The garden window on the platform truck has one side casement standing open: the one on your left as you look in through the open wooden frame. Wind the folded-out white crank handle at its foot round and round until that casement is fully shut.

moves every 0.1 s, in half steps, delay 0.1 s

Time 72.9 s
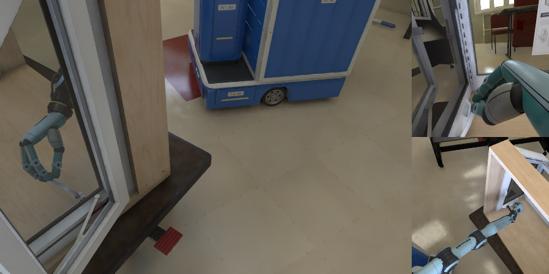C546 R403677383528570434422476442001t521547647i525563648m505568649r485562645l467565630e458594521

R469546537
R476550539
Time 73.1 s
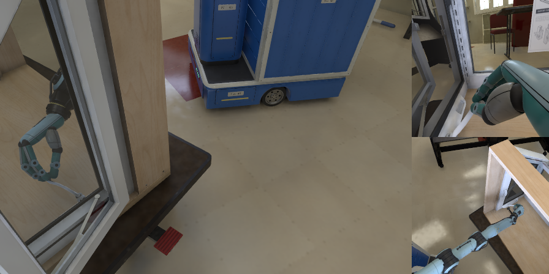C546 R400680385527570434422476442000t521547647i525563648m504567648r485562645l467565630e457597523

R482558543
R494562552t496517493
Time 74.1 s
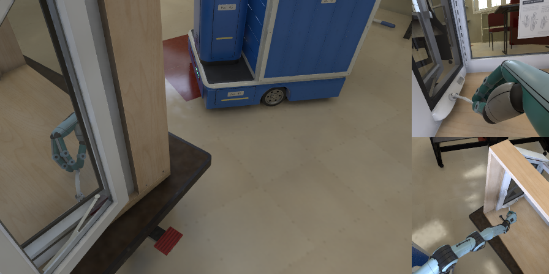C546 R416687403527570434422476443000t519551646i526562648m505572651r485561645l467564630e462580526

R547418454
R526418434m500486493
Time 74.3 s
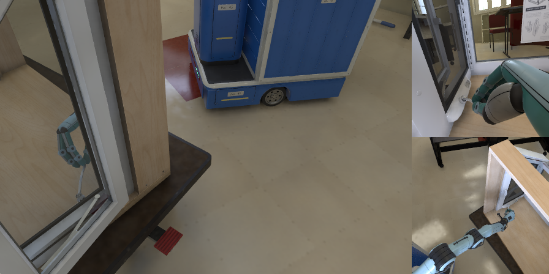C546 R421681400527570434422476443000t518550646i526562648m505572651r485561645l467564630e465574524

R499428419
R475442413
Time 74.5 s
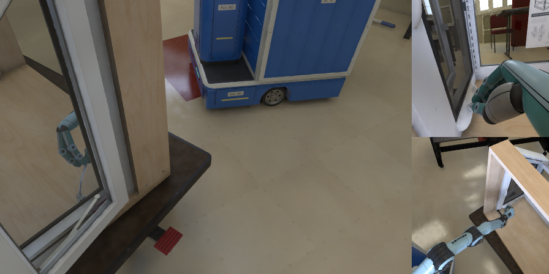C546 R422674394527570434422476442000t518549647i526561648m504570650r485561645l467564630e466571522

R451464422
R435486437t498514495e478574487
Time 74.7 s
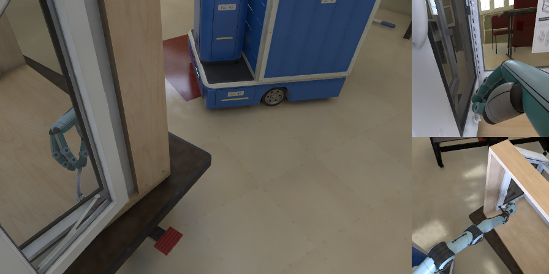C546 R419671386528570434422476442000t519549647i526561648m503570650r485561645l467564630e465574519

R426502458e473588497
R425516477e472592506
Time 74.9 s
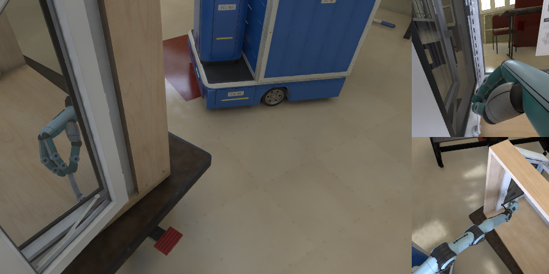C546 R414671382528570435422477441000t519549647i526561648m503570650r485561645l467564630e463581518

R428526496e473592514
R434534512
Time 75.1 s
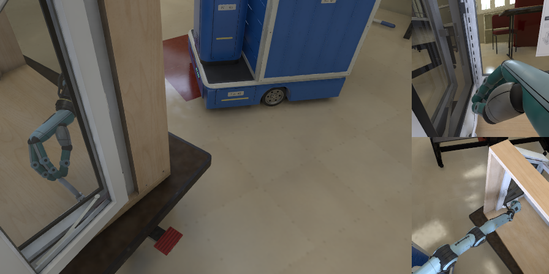C546 R408673381528570435422477441000t519549647i526561648m503570650r485561645l467564630e461588519

R442540528
R453542535
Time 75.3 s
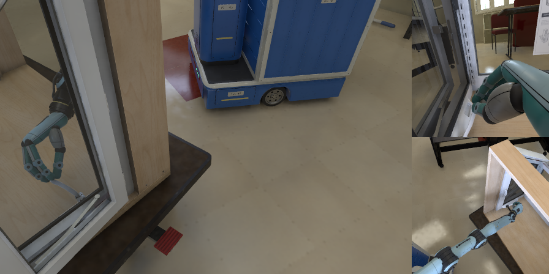C546 R404676382528570434422476442000t519548647i526561648m504568649r485561645l467564630e459593521

R462542536t497516494m502490495l500499500
R471546537
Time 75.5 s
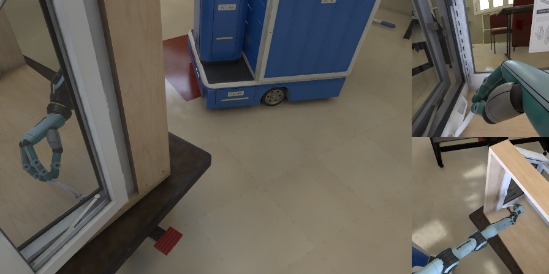C546 R401679385528570434422476442000t520547648i526561648m504567648r485561645l467564630e458597523

R476554539t495518493m501493497
R489560549
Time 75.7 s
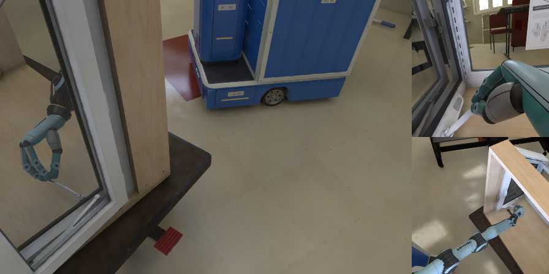C546 R400683387527570434422475442000t520548648i526560648m505567648r485561645l467563630e457600524

R503566563e494502519
R524552568e498462511
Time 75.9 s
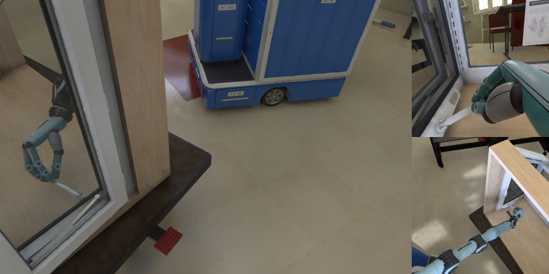C546 R400688392527570434422475442000t518550647i526560647m504570650r485561645l467563630e457601526

R541534568t496514494i498492497m501487494e501432504
R558508561e508406493
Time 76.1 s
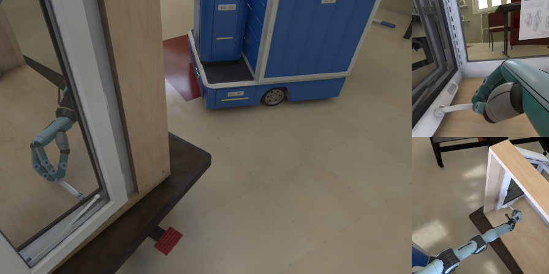C546 R403692397527570434422475442000t517551647i525559647m504571651r485561645l467563630e457596526

R573482551t499513495m502484492r500499500e517388487
R577458535
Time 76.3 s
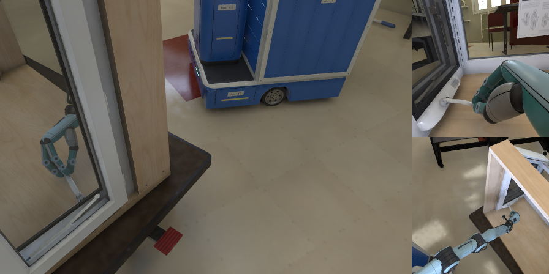C546 R409691401527570433422475443000t516551647i524559647m503572651r485561645l467563630e458588526

R569444512t500512495m502485492
R552446497t501512495m501486492
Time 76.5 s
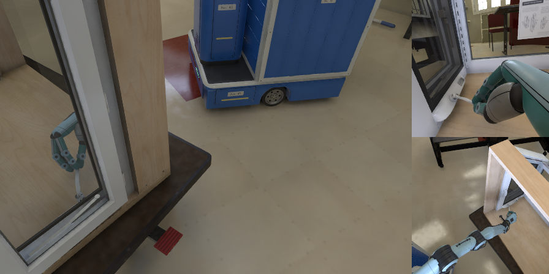C546 R415687403527570433422475443000t515550647i524559647m504572651r485560645l467563630e461579524

R532454488t505517493m501486493
R517466489t505518493
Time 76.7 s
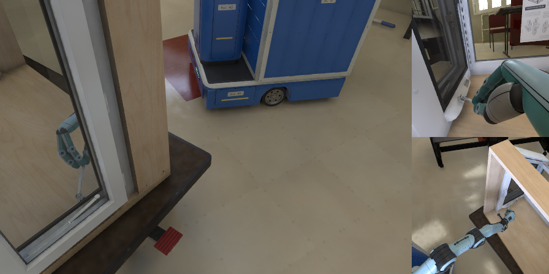C546 R419683402527570434422476443000t515550646i524559647m504572651r485560645l467563630e463574523

Rm501487493
R501486497
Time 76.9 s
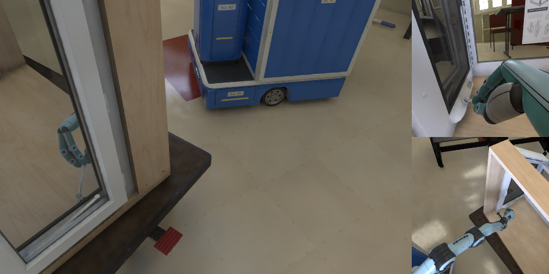C546 R420682401527570434422476442000t515550646i524559647m504572651r485560645l467563630e463573523

hold
hold
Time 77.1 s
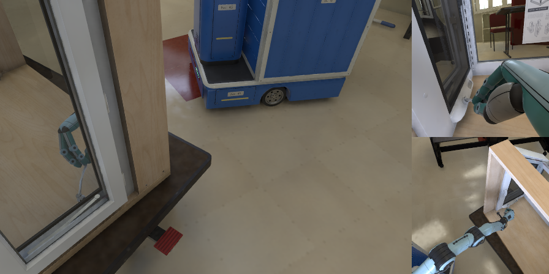C546 R420682401527570434422476442000t515550646i524559647m503572651r485560645l467563630e463572523

hold
R496494500t503510497i500496499m501492497
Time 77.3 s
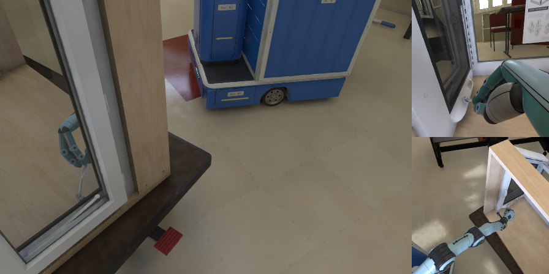C546 R420682401527570434422476442000t515550646i524559647m503572651r485560645l467563630e463572523

R492498501t500501500i500499500m500499500
R493498503t500499500i500501500m500501500r500501500l500501500
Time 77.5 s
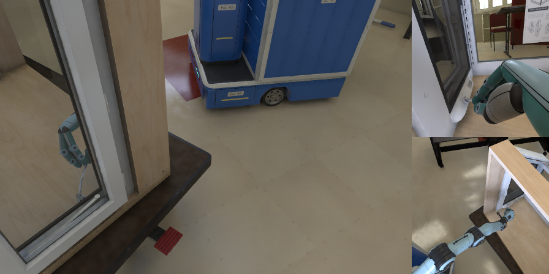C546 R420682401527570434422476442000t514549647i524559648m503572652r485560645l467563630e463573523

R493496505
R490488512t500501499i500502500m500501499r500502500l500502500
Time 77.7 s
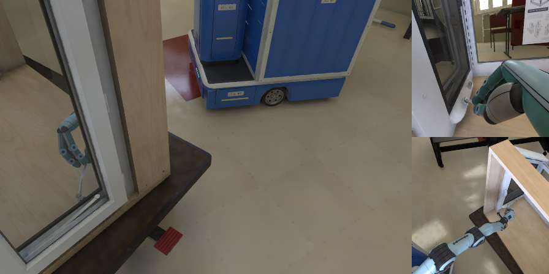C546 R420682401527570434422476442002t514547647i524560648m503574652r485560645l467563630e463573523

R483476524t501501499i500502500m500501499r500502500l500502500
R470458539t500497499i500505500m500505499r500505500l500505500
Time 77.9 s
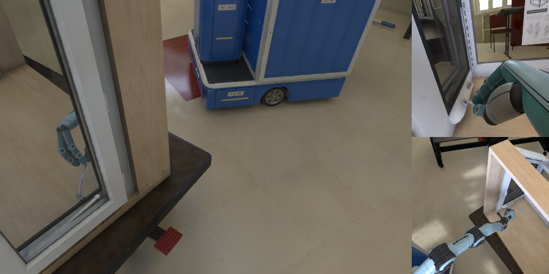C546 R418680403527570434422475442003t514547647i524561648m503574651r485562645l467565630e462570523

R462440553t502491500i500513501m501506499r500509500l498510500
R458428570t502486501i500516501m501506499r500516500l500511500
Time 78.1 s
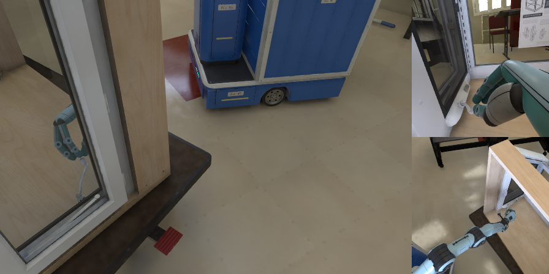C546 R415676407526570434422475443010t515544646i524566648m503578651r485566645l467569630e460565525

R459420582t503486501i500515501m501506499r500511499l500514500
R466422590t502487501i501513501m501508499r500514500l500513500
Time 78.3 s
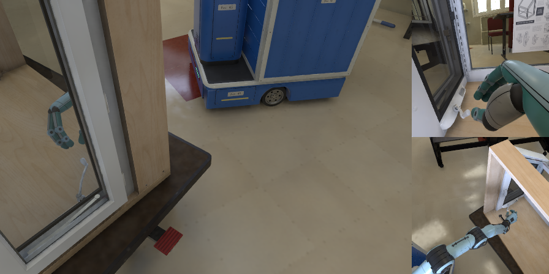C546 R412669413526570433422475443027t517535647i524577649m504581650r485576645l467577630e457556528

R474426594t501488501i501512501m501509500r500512500l500513500
R485438583t500488500i500512500m500510499r500513500l501513500
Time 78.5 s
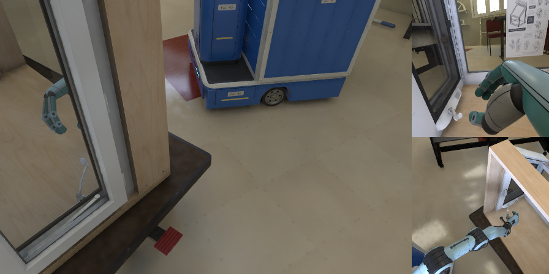C546 R409662421526570433422475443041t518527648i525584649m505587649r485583645l466586630e455547532

R492452567t500488500i500511500m500511500r500513500l502511500
R497472542i500508500m500507500r500510500l501508500
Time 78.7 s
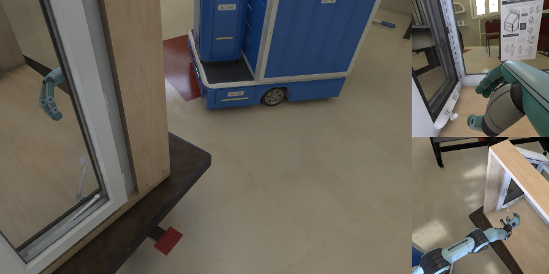C546 R408657428526570433422475443055t517520648i525592649m505593649r485591644l467594630e454540536

Rm500503500l500506500
hold
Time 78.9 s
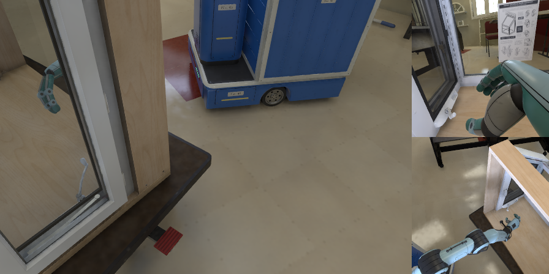C546 R408656430526570434422475443062t518516648i525596649m505597649r485596645l467598630e454538537

hold
hold
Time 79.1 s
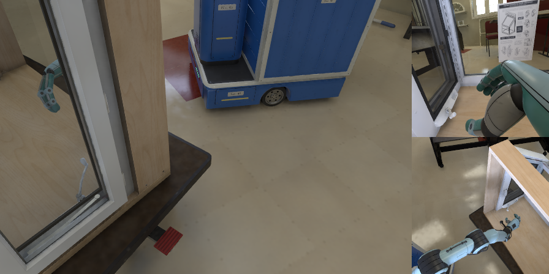C546 R408656430527570434422475443063t518515648i525596649m505596649r485597645l467600630e453537537

hold
hold
